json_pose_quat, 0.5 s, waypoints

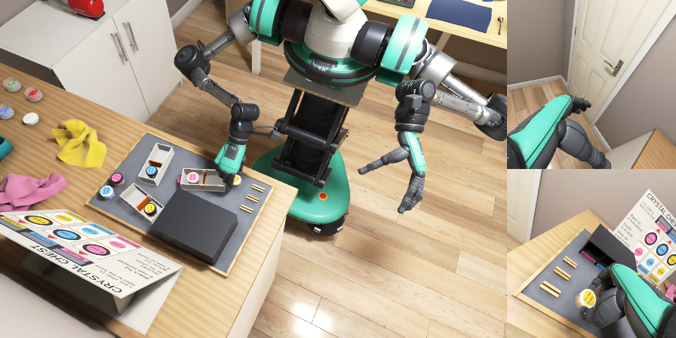R 502 -105 45, 1 0 -100, 100 1 1, 19, tips 15 22 125, 15 70 126, 6 43 74, -10 40 66, -21 39 60. L 499 280 294, 66 -37 -65, -36 -92 17, 96, tips 15 12 123, 21 -106 124, 4 -106 125, -13 -107 122, -28 -104 102. Base. Camera 960 190 976, -47 -24 -85, -45 89 0
{"right": {"position": [0.502, -0.105, 0.045], "rotation": [0.005, 0.705, 0.709, 0.002], "gripper": 0.019, "thumb": [0.015, 0.022, 0.125], "index": [0.015, 0.070, 0.126], "middle": [0.006, 0.043, 0.074], "ring": [-0.010, 0.040, 0.066], "little": [-0.021, 0.039, 0.060]}, "left": {"position": [0.499, 0.280, 0.294], "rotation": [0.151, 0.898, -0.133, 0.390], "gripper": 0.096, "thumb": [0.015, 0.012, 0.123], "index": [0.021, -0.106, 0.124], "middle": [0.004, -0.106, 0.125], "ring": [-0.013, -0.107, 0.122], "little": [-0.028, -0.104, 0.102]}, "base": [0.000, 0.000, 0.000]}

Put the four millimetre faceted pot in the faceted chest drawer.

{"right": {"position": [0.506, -0.110, 0.080], "rotation": [0.005, 0.713, 0.701, 0.002], "gripper": 0.003, "thumb": [0.016, 0.032, 0.123], "index": [0.016, 0.061, 0.124], "middle": [0.006, 0.043, 0.068], "ring": [-0.010, 0.040, 0.061], "little": [-0.021, 0.039, 0.055]}}
